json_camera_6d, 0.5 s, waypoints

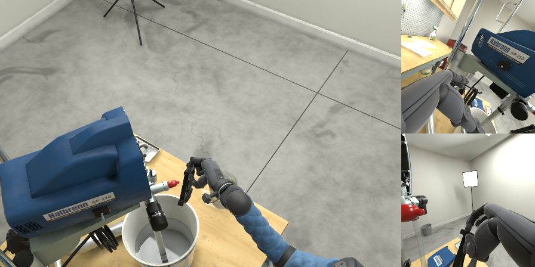R -37 126 1338, -71 17 69, 4 -96 29, 0, tips 16 35 108, 25 54 109, 6 45 63, -14 42 56. L -173 395 1055, 17 -48 86, 99 7 -15, 96, tips 17 13 122, 29 -106 123, 6 -107 125, -18 -107 121. Camera 1649, -3 -61 -79
{"right": {"position": [-0.037, 0.126, 1.338], "rotation": [-0.706, -0.234, -0.668, 0.044, -0.957, 0.288], "gripper": 0.000, "thumb": [0.016, 0.035, 0.108], "index": [0.025, 0.054, 0.109], "middle": [0.006, 0.045, 0.063], "ring": [-0.014, 0.042, 0.056]}, "left": {"position": [-0.173, 0.395, 1.055], "rotation": [-0.011, -0.871, -0.490, 0.985, 0.075, -0.155], "gripper": 0.096, "thumb": [0.017, 0.013, 0.122], "index": [0.029, -0.106, 0.123], "middle": [0.006, -0.107, 0.125], "ring": [-0.018, -0.107, 0.121]}}

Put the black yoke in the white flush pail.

{"right": {"position": [-0.044, 0.145, 1.357], "rotation": [-0.692, -0.336, -0.639, 0.068, -0.912, 0.406], "gripper": 0.000, "thumb": [0.024, 0.057, 0.095], "index": [0.024, 0.034, 0.093], "middle": [0.006, 0.045, 0.063], "ring": [-0.013, 0.042, 0.056]}, "left": {"position": [-0.174, 0.395, 1.055], "rotation": [-0.012, -0.871, -0.491, 0.985, 0.074, -0.155], "gripper": 0.096, "thumb": [0.017, 0.013, 0.122], "index": [0.029, -0.106, 0.124], "middle": [0.006, -0.107, 0.125], "ring": [-0.018, -0.107, 0.121]}}
